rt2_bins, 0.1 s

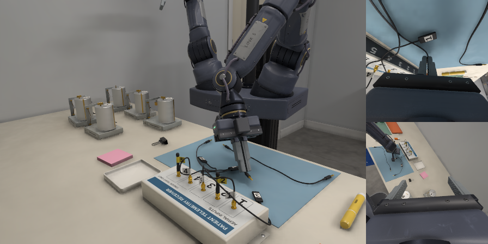R 388 -204 471, 68 43 -59, 71 -58 40, 110. L 559 287 34, 34 44 -83, -79 61 0, 3. Camera 1085 553 346, -72 -62 -32, -65 76 -4

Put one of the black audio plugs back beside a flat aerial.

0 128 128 128 128 128 128 0 119 135 128 128 128 130 254
